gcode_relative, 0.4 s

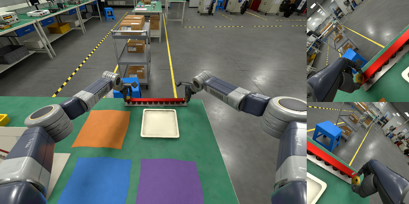R 724 -204 72, 0 0 -100, 100 -2 0, 13, tips 15 27 124, 15 66 125, 7 45 62, -10 43 56, -22 42 51. L 750 161 57, 0 0 -100, -99 17 0, 7, tips 2 -31 124, 27 -62 125, 7 -44 70, -10 -41 62, -22 -40 56. Base. Head 0 43. Camera 118 0 610, 73 0 -68, 0 -100 0

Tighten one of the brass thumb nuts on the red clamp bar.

T1 G91 G1 X0.0 Y0.0 Z0.0 A0.0 B0.0 C0.0 S0.0
T2 G91 G1 X0.0 Y0.0 Z0.0 A0.0 B0.0 C0.0 S7.1
T2 M100 (thumb) -8.8 12.1 1.7
T2 M100 (index) 9.5 -10.5 2.9
